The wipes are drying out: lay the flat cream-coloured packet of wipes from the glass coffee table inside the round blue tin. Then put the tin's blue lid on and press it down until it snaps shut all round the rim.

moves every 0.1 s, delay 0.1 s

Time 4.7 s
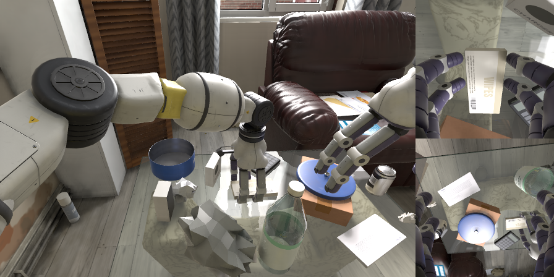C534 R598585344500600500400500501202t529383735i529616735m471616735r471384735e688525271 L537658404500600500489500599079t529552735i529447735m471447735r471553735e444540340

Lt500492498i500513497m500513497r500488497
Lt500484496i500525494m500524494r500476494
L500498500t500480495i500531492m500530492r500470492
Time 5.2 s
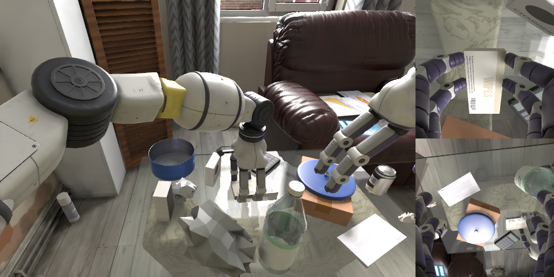C534 R598585344500600500400500501202t529383735i529616735m471616735r471384735e688525271 L537657404500600500489500599074t529549734i529450734m471450734r471550734e444540340

L500460500
L500449500
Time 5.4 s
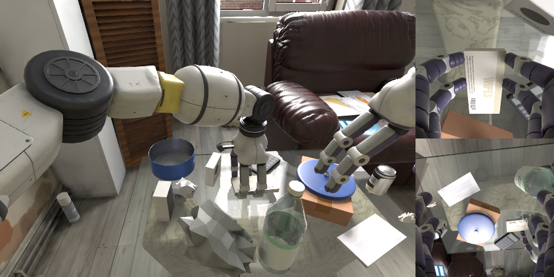C534 R598585344500600500400500501202t529383735i529616735m471616735r471384735e688525271 L537650404500600500489500599074t529549734i529450734m471450734r471550734e443537339

L500447500e499472492
L500451500
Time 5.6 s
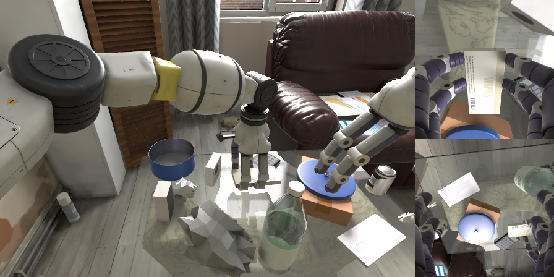C534 R598585344500600500400500501202t529383735i529616735m471616735r471384735e688525271 L537639404500600501489499599074t529549734i529450734m471450734r471550734e442531338

L500463500
L500476501
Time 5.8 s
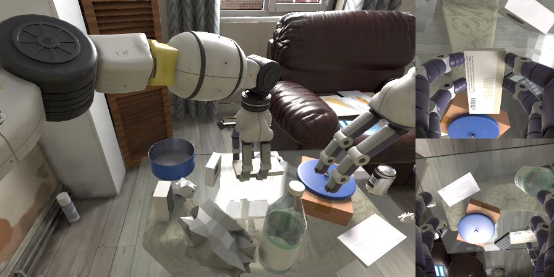C534 R598585344500600500400500501202t529383735i529616735m471616735r471384735e688525271 L537628404501600501489499599074t529549734i529450734m471451734r471550734e442525337

L500489500
hold
